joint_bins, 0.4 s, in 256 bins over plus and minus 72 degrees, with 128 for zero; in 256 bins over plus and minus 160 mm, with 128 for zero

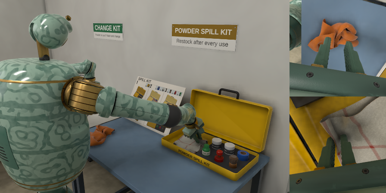R joints 71 36 -84 57 -140 59 121, 664 -354 26, 47 -13 -87, -85 22 -49, 13. L joints 82 48 -76 121 127 -122 16, 395 192 191, 0 1 -100, 99 -15 0, 26. Torso joints 377. Base. Camera -406 -864 653, 73 60 -31, 63 -78 -2

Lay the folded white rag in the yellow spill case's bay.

128 127 128 127 129 128 127 56 128 128 128 128 128 128 128 61 128 128 128 128
